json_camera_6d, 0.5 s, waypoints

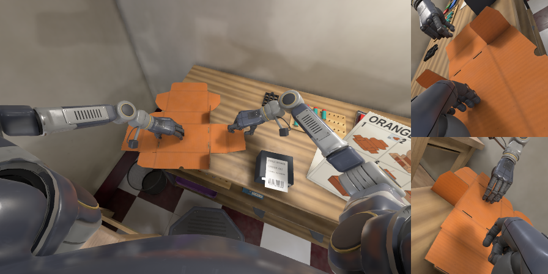R 147 -14 696, -17 50 85, -98 -11 -13, 27, tips 15 19 106, 16 78 107, 6 44 74, -10 40 66, -21 39 60. L -159 6 714, 1 40 91, -100 9 -3, 80, tips 5 -1 123, 20 -95 125, 4 -96 125, -12 -97 122, -27 -94 107. Base. Head 6 59. Camera 631, 0 -51 -86
{"right": {"position": [0.147, -0.014, 0.696], "rotation": [-0.030, 0.858, -0.513, -0.984, -0.115, -0.135], "gripper": 0.027, "thumb": [0.015, 0.019, 0.106], "index": [0.016, 0.078, 0.107], "middle": [0.006, 0.044, 0.074], "ring": [-0.010, 0.040, 0.066], "little": [-0.021, 0.039, 0.060]}, "left": {"position": [-0.159, 0.006, 0.714], "rotation": [0.096, 0.910, -0.404, -0.995, 0.092, -0.030], "gripper": 0.080, "thumb": [0.005, -0.001, 0.123], "index": [0.020, -0.095, 0.125], "middle": [0.004, -0.096, 0.125], "ring": [-0.012, -0.097, 0.122], "little": [-0.027, -0.094, 0.107]}, "base": [0.000, 0.000, 0.000], "head": [0.100, 1.032]}

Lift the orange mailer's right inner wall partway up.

{"right": {"position": [0.122, -0.007, 0.716], "rotation": [-0.033, 0.856, -0.516, -0.985, -0.117, -0.130], "gripper": 0.030, "thumb": [0.016, 0.016, 0.107], "index": [0.016, 0.078, 0.107], "middle": [0.006, 0.044, 0.074], "ring": [-0.010, 0.041, 0.066], "little": [-0.021, 0.039, 0.059]}, "left": {"position": [-0.162, 0.018, 0.726], "rotation": [0.091, 0.903, -0.420, -0.996, 0.081, -0.042], "gripper": 0.080, "thumb": [0.015, 0.000, 0.124], "index": [0.021, -0.094, 0.126], "middle": [0.004, -0.096, 0.125], "ring": [-0.012, -0.096, 0.122], "little": [-0.028, -0.097, 0.106]}, "base": [0.000, 0.000, 0.000], "head": [0.101, 1.032]}
